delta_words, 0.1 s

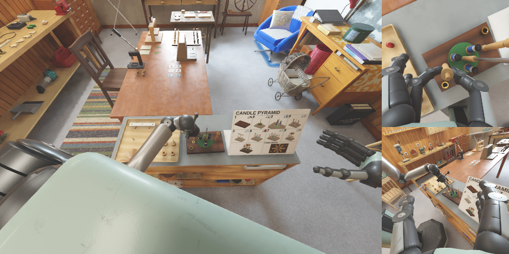R 400 390 169, -77 27 58, 63 14 76, 126, tips 0 -75 145, 23 74 147, 0 74 147, -23 74 147. L 21 721 436, 19 93 32, 89 -2 -46, 11, tips 0 17 144, 23 -78 145, 0 -12 146, -23 -78 145. Base. Head 22 56. Camera 835, 0 83 56, 100 0 0

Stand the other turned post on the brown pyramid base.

R near 1 tipaway 0 L left 1 down 1 near 1 close 11t500485494i500500500m500523489r500500500 B500500500 E500499
